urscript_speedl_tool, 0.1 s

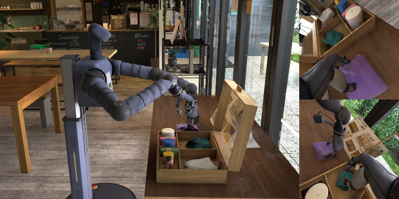R 176 549 1513, 1 100 0, 85 -1 53, 30, tips 15 24 124, 24 69 125, 6 69 125, -10 40 66, -21 39 60. L 230 693 1687, -1 96 28, -2 -28 96, 57, tips 15 -11 124, 24 -83 126, 6 -83 125, -10 -40 66, -22 -39 59. Base. Camera 743, 0 30 95, 100 2 0

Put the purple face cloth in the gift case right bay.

speedl(in_tool([0.000, 0.000, 0.000, 0.00, 0.00, 0.00]), a=5) # right
rq_move(175) # right
set_thumb([0.000, 0.000, 0.000]) # right
set_index([0.000, 0.000, 0.000]) # right
set_middle([0.000, 0.000, 0.000]) # right
set_ring([0.000, 0.000, 0.000]) # right
set_little([0.000, 0.000, 0.000]) # right
speedl(in_tool([0.005, -0.021, -0.005, 0.23, -0.04, -0.02]), a=5) # left
rq_move(104) # left
set_thumb([0.000, 0.000, 0.000]) # left
set_index([0.000, 0.000, 0.000]) # left
set_middle([0.000, 0.000, 0.000]) # left
set_ring([0.000, 0.000, 0.000]) # left
set_little([0.000, 0.000, 0.000]) # left
set_base([0.000, 0.000, 0.00])
